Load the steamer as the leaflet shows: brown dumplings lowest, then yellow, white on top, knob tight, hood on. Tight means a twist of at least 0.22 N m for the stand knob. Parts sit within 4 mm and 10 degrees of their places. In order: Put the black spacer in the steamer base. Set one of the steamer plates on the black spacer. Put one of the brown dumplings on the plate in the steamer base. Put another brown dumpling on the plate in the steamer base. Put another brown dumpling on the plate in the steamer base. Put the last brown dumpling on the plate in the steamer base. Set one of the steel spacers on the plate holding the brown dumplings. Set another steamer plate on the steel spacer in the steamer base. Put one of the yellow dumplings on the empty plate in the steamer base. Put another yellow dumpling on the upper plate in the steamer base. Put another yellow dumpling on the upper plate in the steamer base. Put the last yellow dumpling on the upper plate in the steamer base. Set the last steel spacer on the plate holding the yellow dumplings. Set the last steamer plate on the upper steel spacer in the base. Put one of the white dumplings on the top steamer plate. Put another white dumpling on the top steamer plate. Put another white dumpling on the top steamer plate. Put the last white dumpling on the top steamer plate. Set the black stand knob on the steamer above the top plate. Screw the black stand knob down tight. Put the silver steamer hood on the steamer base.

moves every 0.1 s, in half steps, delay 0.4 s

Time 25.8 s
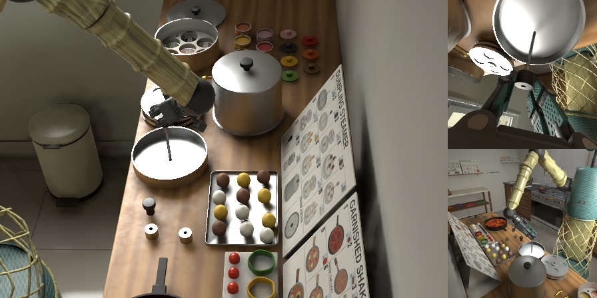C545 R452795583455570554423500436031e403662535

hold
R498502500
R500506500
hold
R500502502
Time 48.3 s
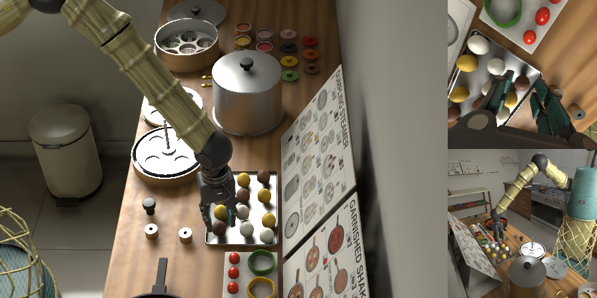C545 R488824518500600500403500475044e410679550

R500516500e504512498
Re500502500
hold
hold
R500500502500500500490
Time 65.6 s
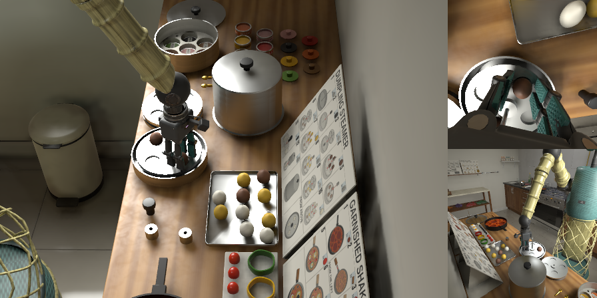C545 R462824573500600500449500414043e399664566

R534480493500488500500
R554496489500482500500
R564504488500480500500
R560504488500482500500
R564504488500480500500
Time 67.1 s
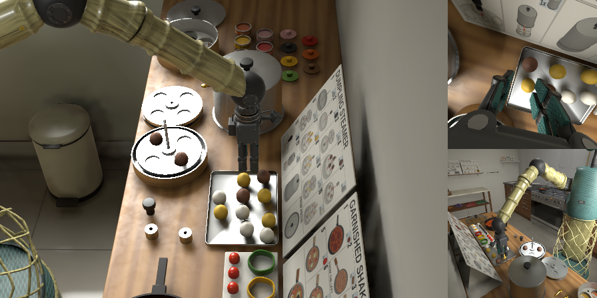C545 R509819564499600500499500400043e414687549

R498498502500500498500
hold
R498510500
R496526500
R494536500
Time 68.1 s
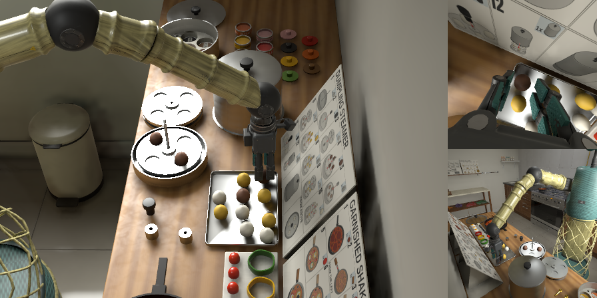C545 R516827562500600500508500400043e419701546

hold
hold
hold
R500500502500500498490
hold
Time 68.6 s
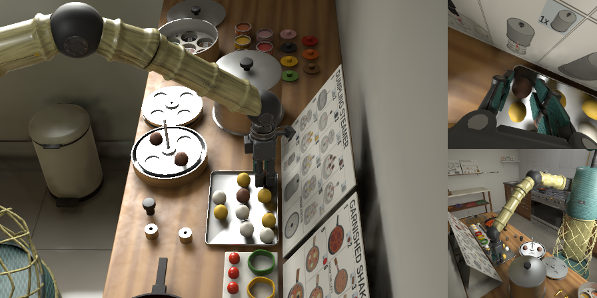C545 R516831562500600500508500400043e419704546

hold
hold
hold
hold
hold
R498494500
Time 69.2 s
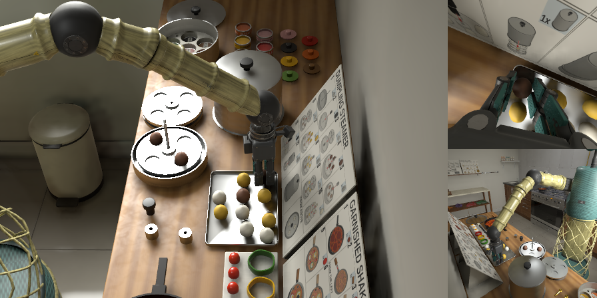C545 R516832562501600500508500400034e419703546

R498478500
R500460500
R500446500
R498444500
R498462502
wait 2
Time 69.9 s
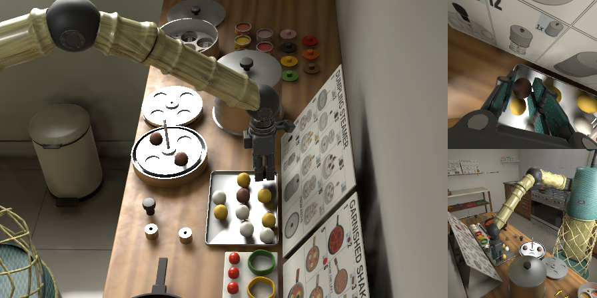C545 R516826562501600501508500400033e418700546

hold
R474488491500496502500
R444478483498492502500
R422468482500490500500
R406464484500488500500
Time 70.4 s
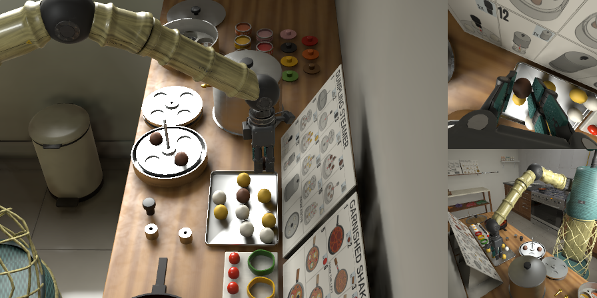C545 R516820562501600500508500400033e417694546

R398462487500488500500
R396462495500488502500
R394462503500486502500
R396462511498484502500
R396462521498486502500
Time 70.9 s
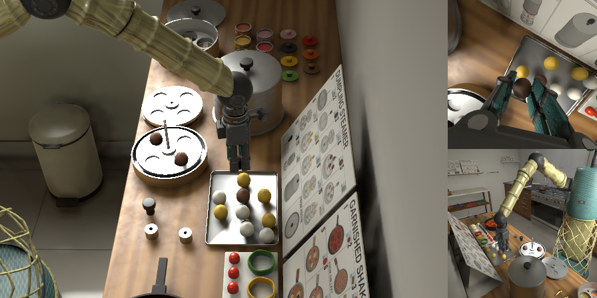C545 R498813558501600500516500401033e411677542

R399464529500486502500
R399468537500486502500
R403478542500486502500
R417500544500488502500
R433520542500490502500
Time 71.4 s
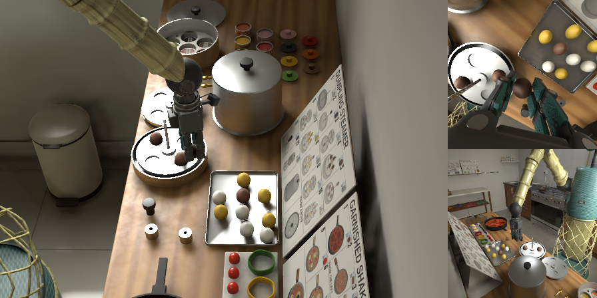C545 R469803560501600500529500404033e396653541

R453532531500494502500
R469540521500496502500
R478556515500496502500
R484568512
R492564508
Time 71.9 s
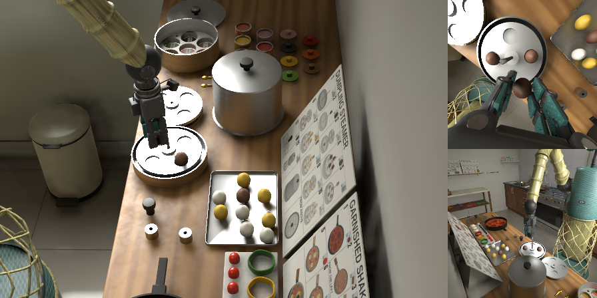C545 R447802571501600500540500408033e386642547

R498550502
R498538500
R498530500
R500518500
hold
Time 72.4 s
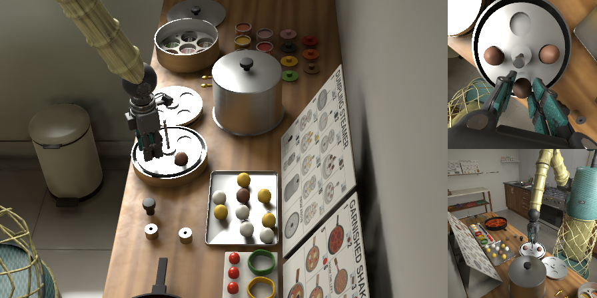C545 R442818574499600500541500409033e393651554

hold
hold
hold
R500500502500500500510
hold
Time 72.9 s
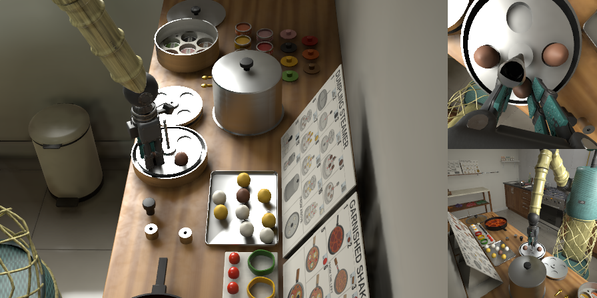C545 R442824574500600500541500409033e396656555

hold
hold
R500496500
R500474500
R500454498
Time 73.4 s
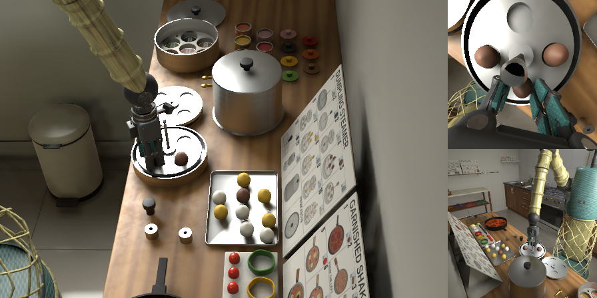C545 R442824574500600500541500409043e396656555

R504452492
R512466482500504500500
R531486463500508500500
R545498449500512500500
R549502447500512500500
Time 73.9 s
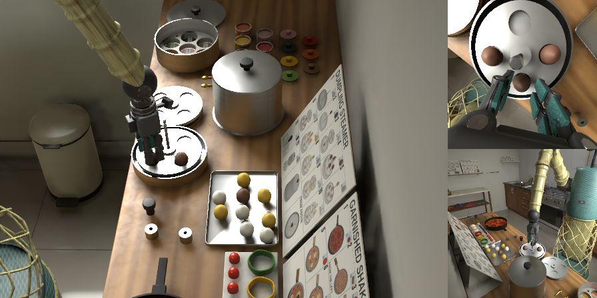C545 R442817573500600500541500409043e394652554

R553502449500512500500
R565504446500516500500e523526459
R581508444500518500500e529536459
R591512446500520500500e533544469
R597514454498520498500e535550479
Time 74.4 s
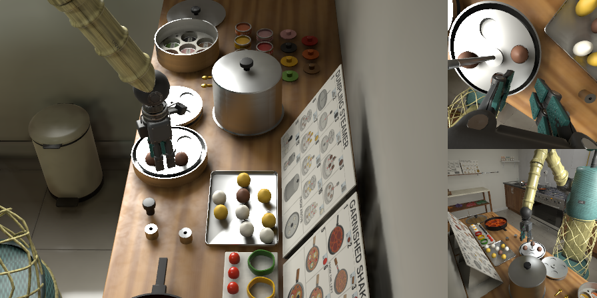C545 R454814560500600500532500405043e396653543

R595512468498520498500e534554489
R594510480500518498500
R594510488500516498500
R592510492500516498500
R578510500500514498500
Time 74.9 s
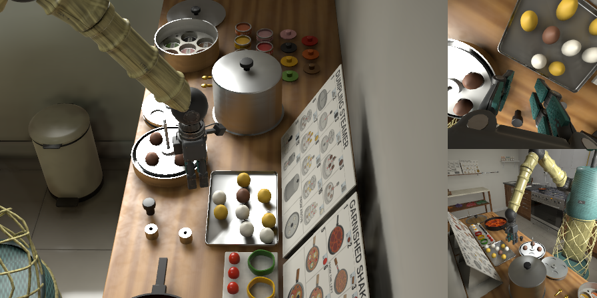C545 R476817547499600500516500401043e403662535

R558506505500510498500
R530502507
R508498504
hold
hold
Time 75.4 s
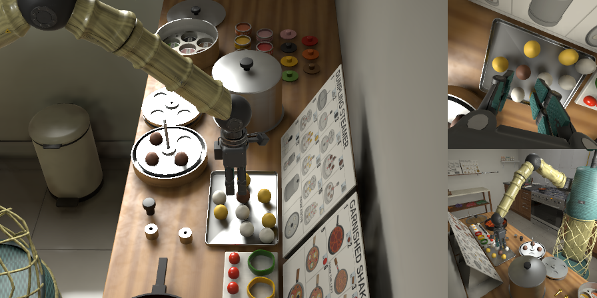C545 R500820545499600500501500400043e412679536

R502520502
R502538500
R500540500
R500532500
R498528500
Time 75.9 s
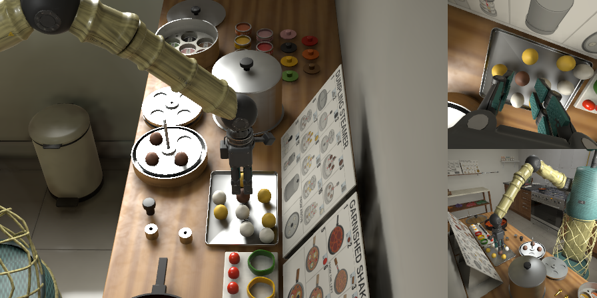C545 R503820545500600500500500400043e413682536

R498522502
R500512502
R500504500
hold
hold
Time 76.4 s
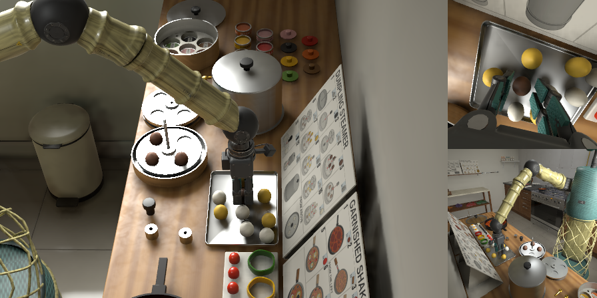C545 R503830545500600500500500400043e416689537

R500498500500500500490
R500500500
hold
hold
hold
hold
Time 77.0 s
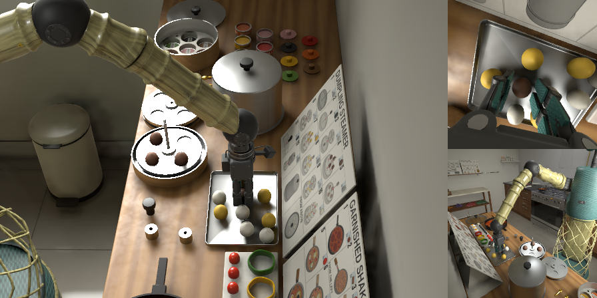C545 R503831545500600500500500400041e416690537

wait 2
R498496502498500500497
R500480502498500500496
R500460502500500500490
R498446500
R498442500500500500505
R498462502500500500505
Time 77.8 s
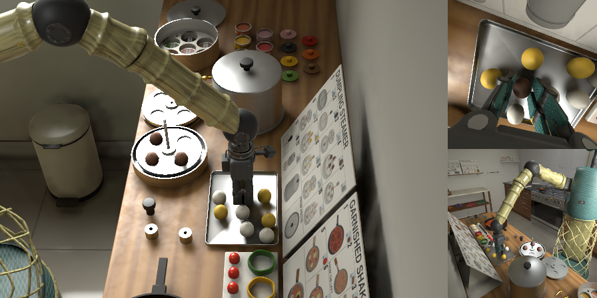C545 R503831545500600500500500400033e416690537

hold
hold
hold
hold
hold
